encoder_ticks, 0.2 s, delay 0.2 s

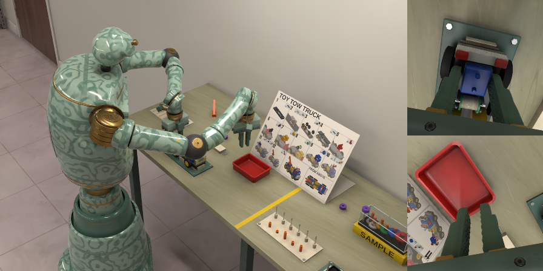R joints 79 8 -53 64 108 -139 -5, 602 -96 151, 0 -1 -100, -98 -18 0, 14. L joints 86 32 -100 127 101 -101 69, 345 95 57, 0 0 -100, 87 50 0, 34. Torso joints 281. Base. Camera 192 -1751 1410, 12 80 -58, 99 -15 0
2946,2144,1450,2774,3271,464,1994,14,3024,2408,914,3491,3199,897,2829,34,281,0,0,2048

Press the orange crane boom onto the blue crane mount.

2945,2144,1450,2773,3271,464,1993,14,3118,2446,953,3522,3326,872,2766,34,281,0,0,2048
